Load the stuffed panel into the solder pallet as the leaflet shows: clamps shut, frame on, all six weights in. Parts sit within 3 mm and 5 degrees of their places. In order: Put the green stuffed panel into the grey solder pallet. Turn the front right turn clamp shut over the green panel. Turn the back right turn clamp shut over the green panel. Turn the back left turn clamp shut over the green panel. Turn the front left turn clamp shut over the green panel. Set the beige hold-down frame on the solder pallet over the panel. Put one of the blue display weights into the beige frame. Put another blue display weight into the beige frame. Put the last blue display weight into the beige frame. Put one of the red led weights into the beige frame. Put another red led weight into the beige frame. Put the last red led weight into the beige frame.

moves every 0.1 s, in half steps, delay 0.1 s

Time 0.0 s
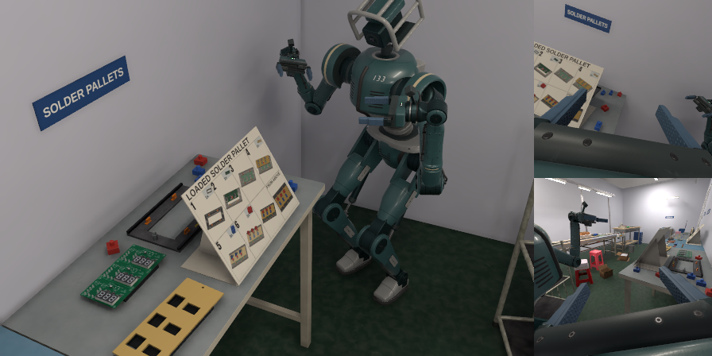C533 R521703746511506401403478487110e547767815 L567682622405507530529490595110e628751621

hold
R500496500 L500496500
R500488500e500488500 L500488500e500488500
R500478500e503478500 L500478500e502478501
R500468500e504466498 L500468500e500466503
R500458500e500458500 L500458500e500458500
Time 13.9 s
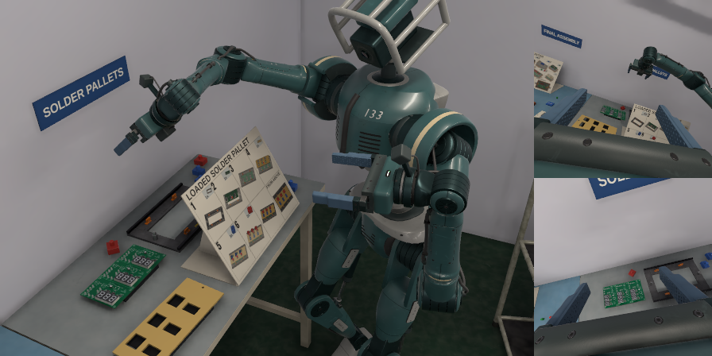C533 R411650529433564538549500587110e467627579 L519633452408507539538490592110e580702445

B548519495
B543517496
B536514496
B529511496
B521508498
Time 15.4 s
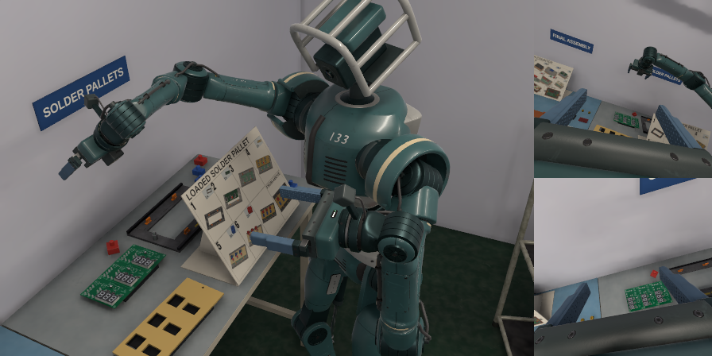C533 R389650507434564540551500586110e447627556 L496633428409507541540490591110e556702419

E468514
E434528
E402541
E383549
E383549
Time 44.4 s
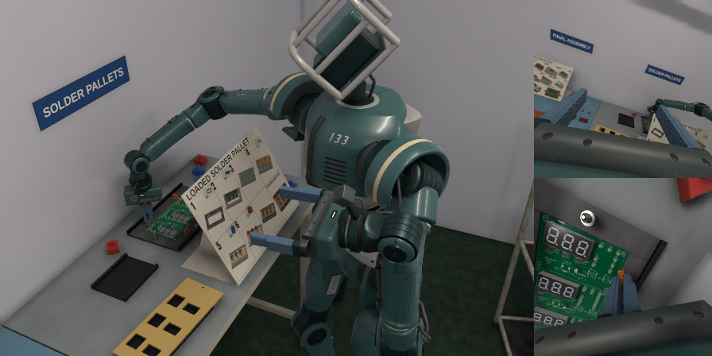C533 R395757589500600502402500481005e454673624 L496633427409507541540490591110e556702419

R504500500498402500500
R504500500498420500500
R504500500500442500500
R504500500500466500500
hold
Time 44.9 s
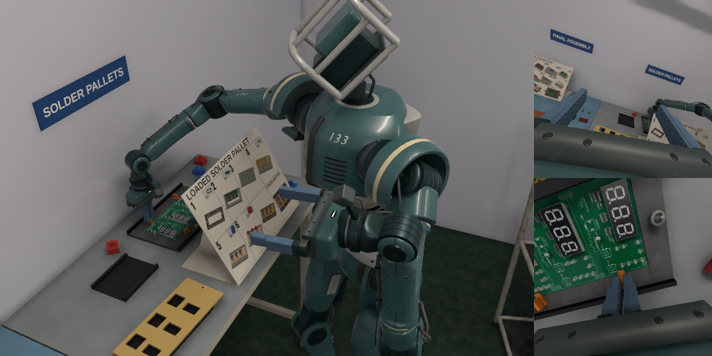C533 R395757590500600501449501414005e454672624 L496633427409507541540490591110e556702419

hold
hold
R500500500500500500500
hold
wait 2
R500500500500498500511
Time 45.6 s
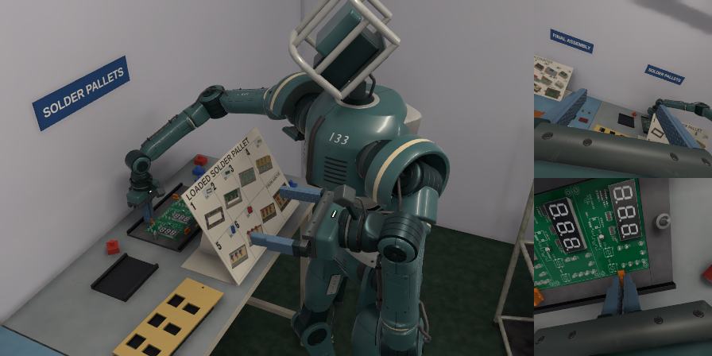C533 R395757590500600501456501410005e454672624 L496633427409507541540490591110e556702419

hold
hold
hold
R500492500500496500500
R502476500500492500500
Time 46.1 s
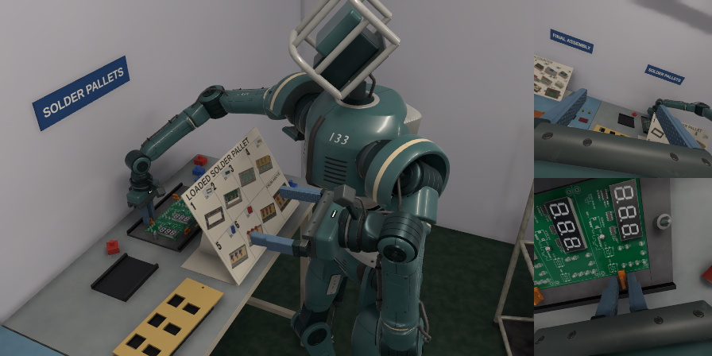C533 R395757590500600501457501410016e454672624 L496633427409507541540490591110e556702419

R511466495500476500500
R533468486500446500500
R556474476500420500500
R571484468500408500500
R581492465500406498500
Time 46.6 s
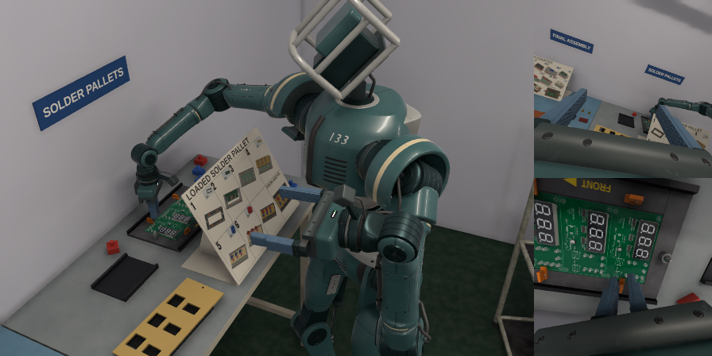C533 R404750586499600501501501400016e457669629 L496633427409507541540490591110e556702419

R584498463500406498500
R582504463500408498500
R573510468500414500500
R558514476498424500500
R536514484498440500500e498496498
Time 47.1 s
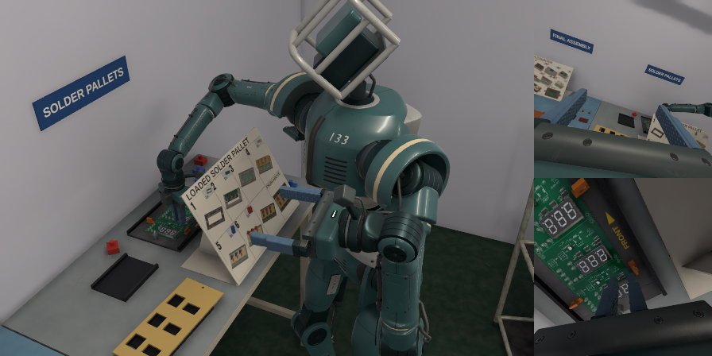C533 R424751577500600502574501433016e461667634 L496633427409507541540490591110e556702419

R519512490500460498500
R506508495500480498500
R502504500500492500500
hold
R500500500
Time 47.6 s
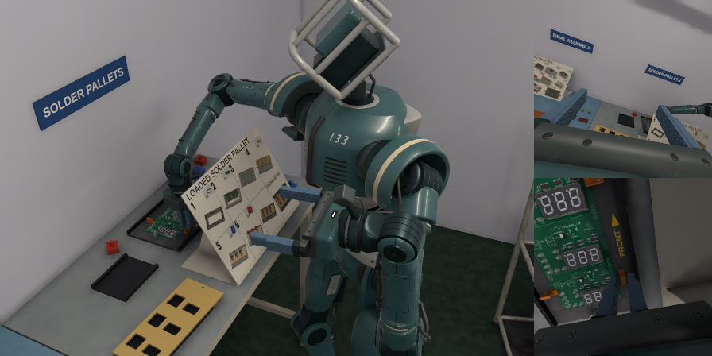C533 R428753575500600501589501455016e461667634 L496633427409507541540490591110e556702419

hold
hold
R495504494
R493508491
R495514492
R498516498
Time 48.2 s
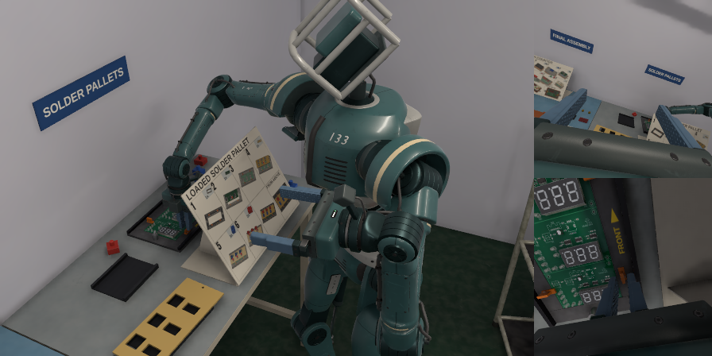C533 R427754574500600501589501455016e460668633 L496633428409507541540490591110e556702419

R500516502
R500512500500500500484
R500508500
hold
hold
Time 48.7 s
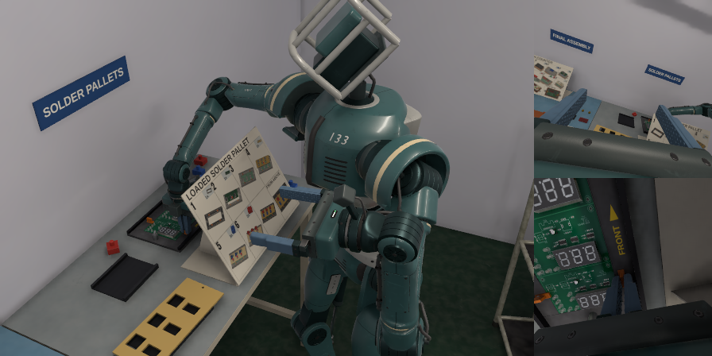C533 R427757574500600501589501455006e459669631 L496633427409507541540490591110e556702419

R498500502500496500500
R498500500500474500500
R498500500500446500500
R498500500500416500500
R496500500498396500500
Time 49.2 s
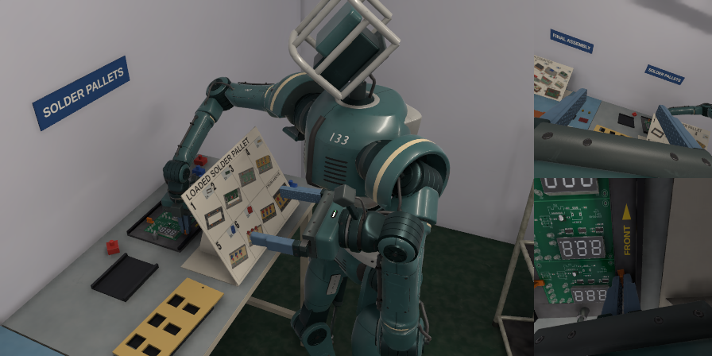C533 R427757574500600502598500480005e459669631 L496633427409507541540490591110e556702419

R496500498498386500500
R496500498498386500500
R496500498498392500500
R496500498498402500500
R496500498498422500500e496494496
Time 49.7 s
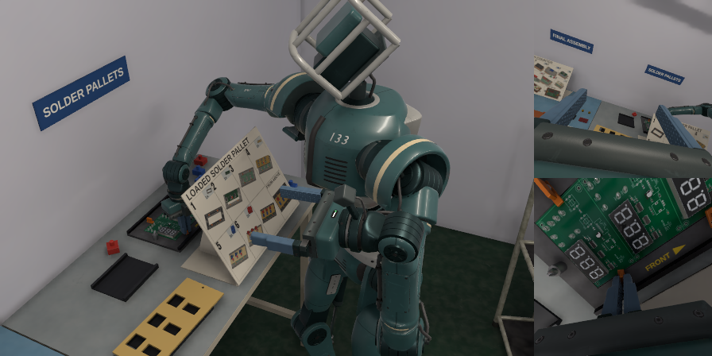C533 R427757574500600502576498565005e459669631 L496633428409507541540490591110e556702419

R496500496498442500500
R496500496498470500500
hold
hold
R500500500500500500500
hold
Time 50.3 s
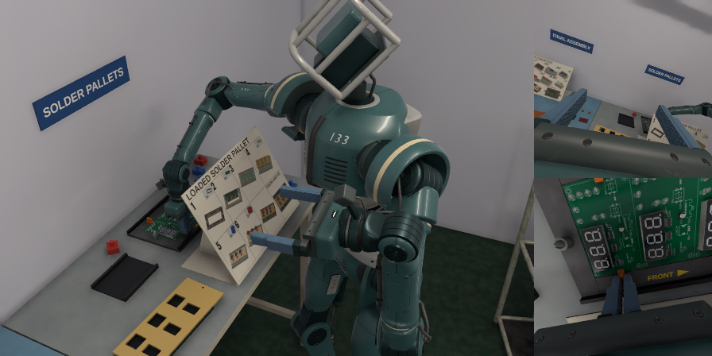C533 R427757574500600502543498590005e459668631 L496633428409507541540490591110e556702419

hold
hold
R498500498500498500511
hold
R500500500
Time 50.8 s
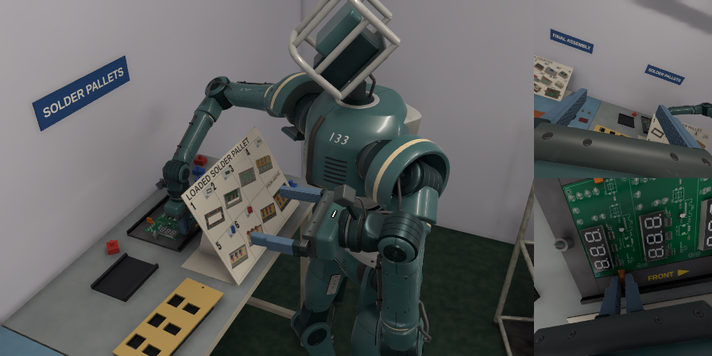C533 R426757573500600502544499590009e459668631 L496633427409507541540490591110e556702419

hold
hold
R500486500500498500500
R496468496500496502540
R472456479502498504540
R443454460503502508540
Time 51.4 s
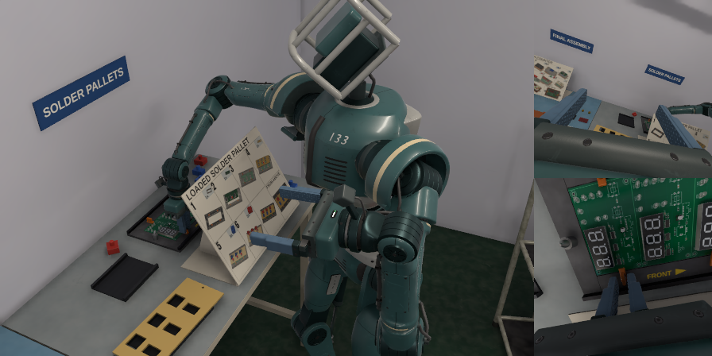C533 R426755573500600502543499590016e459667632 L496633427409507541540490591110e556702419

R422460444503502510537
R415470437505502510500
R414480433505502508500
R414484431505502508500e455504416
R416484427503502510500
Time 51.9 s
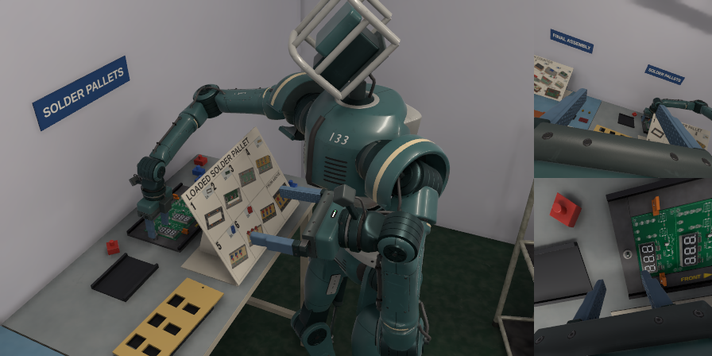C533 R407744559492600505544499590061e449670617 L496633427409507541540490591110e556702419

R419486422503502510500
R427490417503504508500
R434490413503504510500
R449492403505502510500
R465492397505502510500
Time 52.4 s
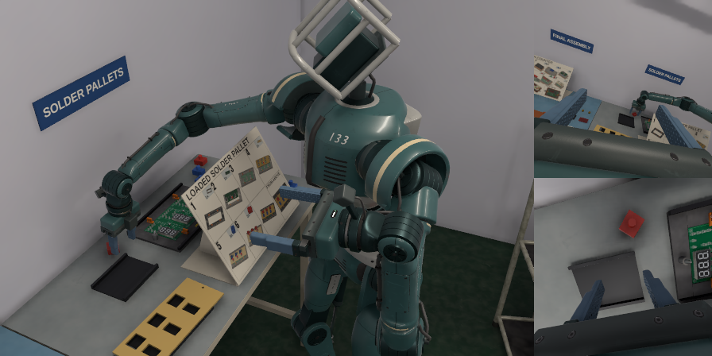C533 R386740538485599509547499589062e440671590 L496633428409507541540490591110e556702419

R493494394505502510500
R519498397503502512500
R546500406503502512500
R566500418505502510500e509498455
R579502429505502508500e508496465
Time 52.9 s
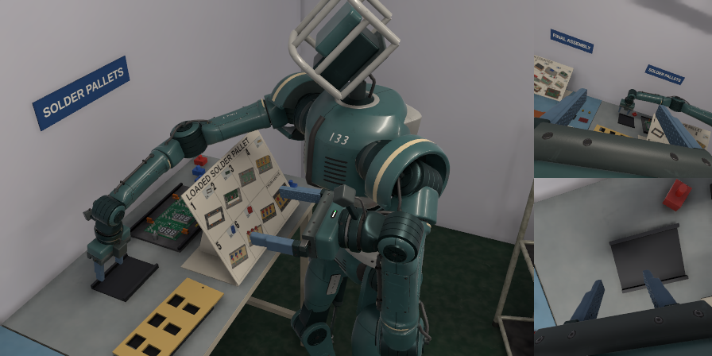C533 R386738511476596513548500588062e441672564 L496633427409507541540490591110e556702419

R586504438505502508500e509500471
R595506445505502508500
R597508451505502508500
R598508455503504506500
R600510459505504506500
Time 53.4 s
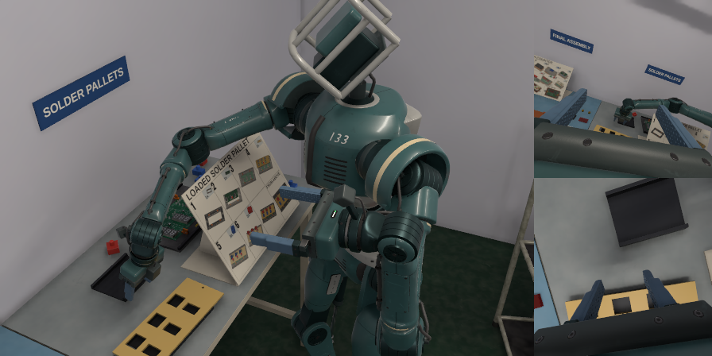C533 R409740495469593518550500587062e444673556 L496633427409507541540490591110e556702419

R591512466505502508500
R583514469505502508500
R564514477505502506500
R545516485504502504500
R523514493
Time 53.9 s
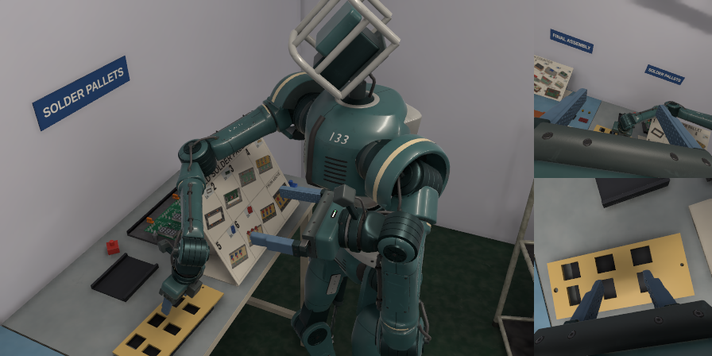C533 R432743485463590522552500585062e449677546 L496633427409507541540490591110e556702419

R510508497500500502500
hold
hold
hold
Re497488494
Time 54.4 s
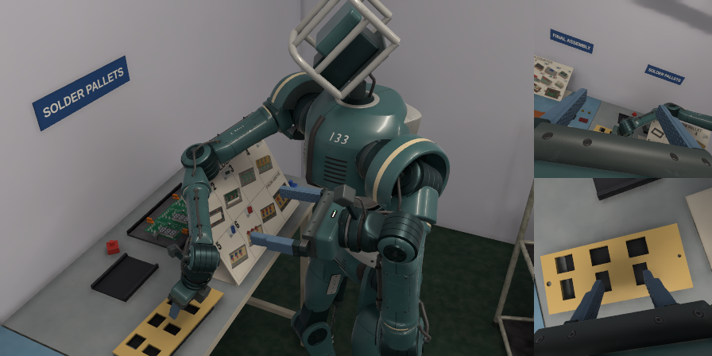C533 R435745484462589523552500585062e450678544 L496633428409507541540490591110e556702419

R500500500e495468489
R502500498e495454487
R502502500e496452484
R502502500e500454482
Re504454477
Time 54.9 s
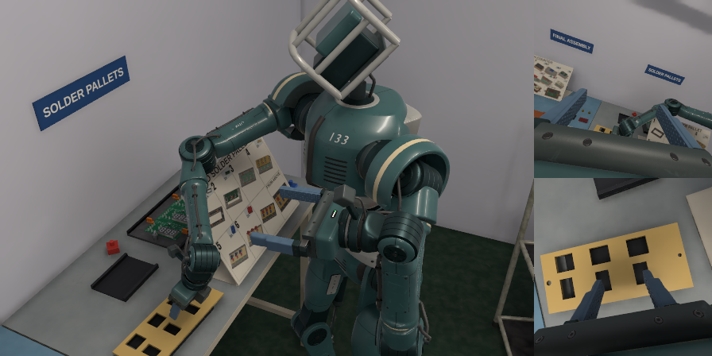C533 R435745484461589523552501585062e449670541 L496633427409507541540490591110e556702419

R502500500
Re502484496
hold
hold
hold
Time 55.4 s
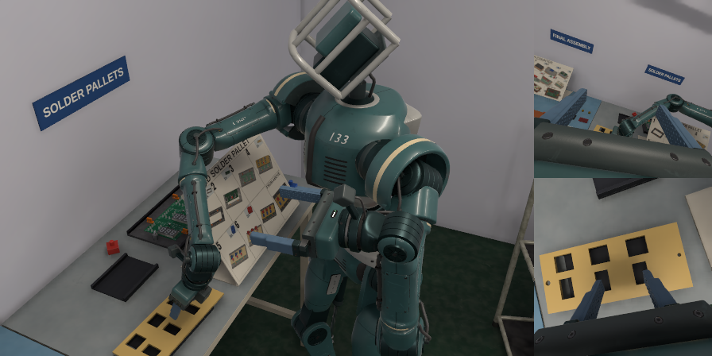C533 R435745484461589523552501585062e450663538 L496633427409507541540490591110e556702419

R492512501502500500500
R484526504
R480534504
R482532504
R486530503
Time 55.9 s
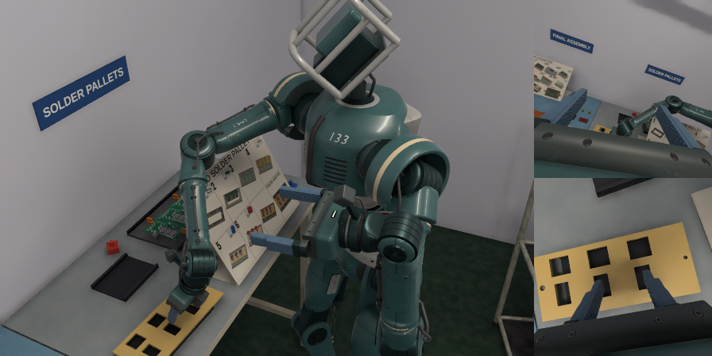C533 R433749485462589524552500585062e451667538 L496633427409507541540490591110e556702419

R489524505
R492516505
R496510502
R498504500
hold
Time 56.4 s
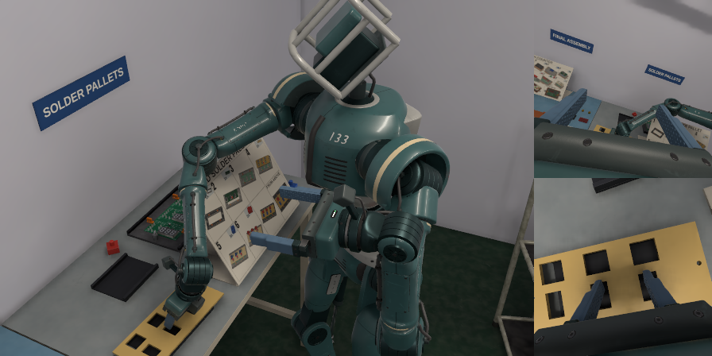C533 R429755486462589524552500585062e451670538 L496633428409507541540490591110e556702419

R498502500500500500460
R498500500500500500460
R500500500500500498460
R500500500500500498460
R500500500500500500490
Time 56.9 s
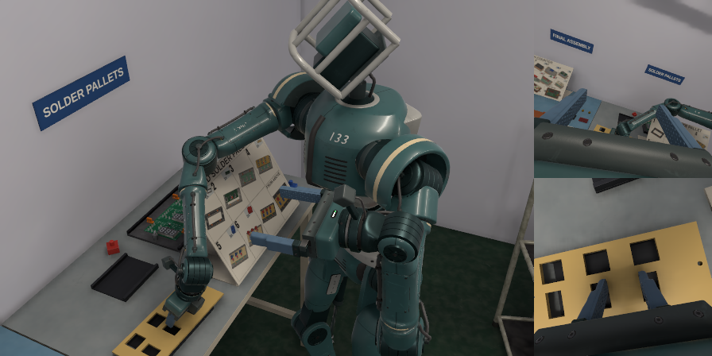C533 R429755486462589523552500585049e451670538 L496633427409507541540490591110e556702419

R500500500500500500490
R500500500500500500490
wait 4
R500480500
R494462505
R467450528500498500500e473458531
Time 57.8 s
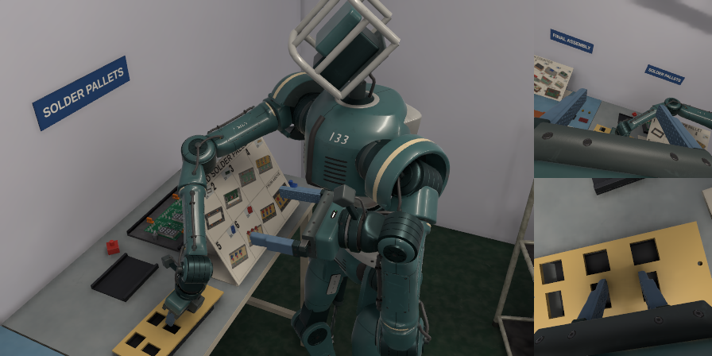C533 R429752486462589523552500585049e451670539 L496633427409507541540490591110e556702419

R442452555
R425460570
R422472577500498500500
R422482583e472476575
R425484587e476478579
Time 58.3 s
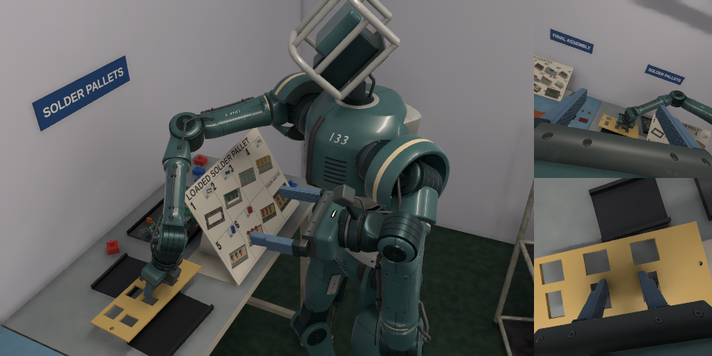C533 R413743502462590523551499586049e442661553 L496633427409507541540490591110e556702419

R433486590e483480580 Le500500500
R440488595500498500500e485480584
R448488600e491480585
R459494607e496488591
R471492608500500502500e504484596
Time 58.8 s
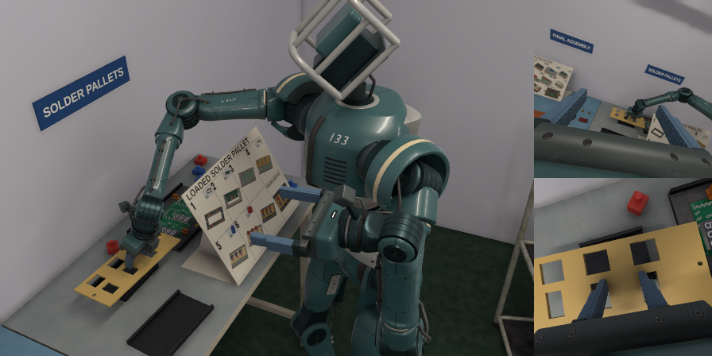C533 R397740528462590523550499587049e438655575 L496633428409507541540490591110e556702419

R484494612500498502500e508484596
R502496612e517498605
R514496611e528502612
R528502612e536510609
R538500607500498500500e546510608
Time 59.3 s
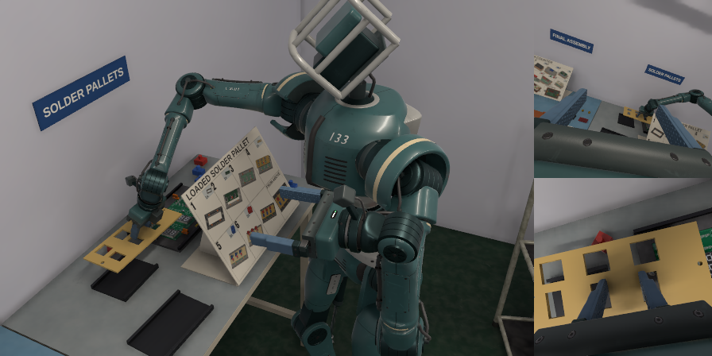C533 R397740558462590522549499587049e441653603 L496633428409507541540490591110e556702419

R547502602e554512605
R555504601e565512602
R563506596502498500500
R568510591
R563512582
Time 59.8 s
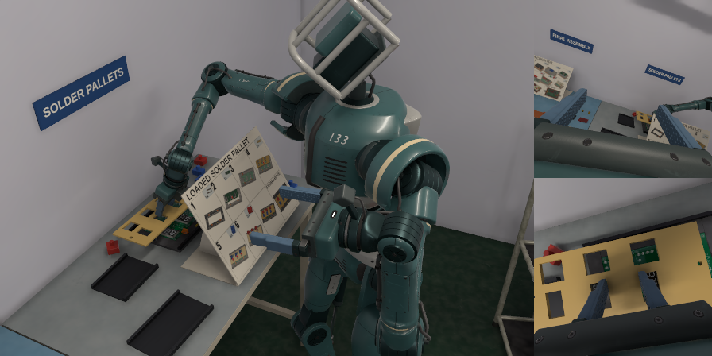C533 R412742584462590521547499588049e457656631 L496633428409507541540490591110e556702419

R558514570500500500500
R546518553500498500500
R532518537
R516512518
R505506508
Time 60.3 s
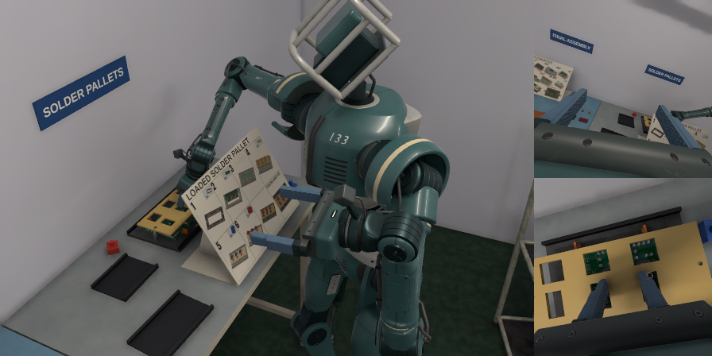C533 R425746599462590521546499589049e474658645 L496633428409507541540490591110e556702419

R500502500
hold
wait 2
R498500502
R494502503
R492504505500498500500
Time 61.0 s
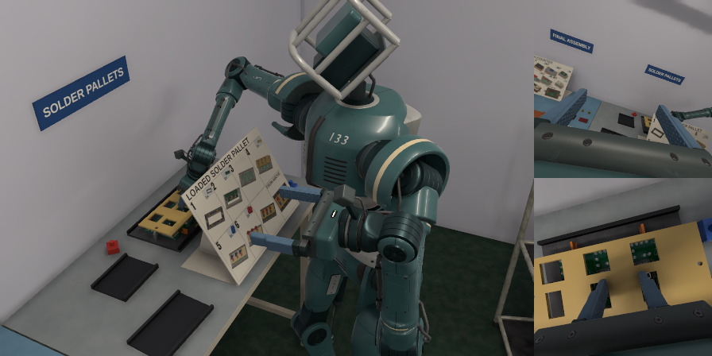C533 R425747600462590521546499589049e474658645 L496633428409507541540490591110e556702419

R492504505
R492504505
R492504505
R492506505
R494506505
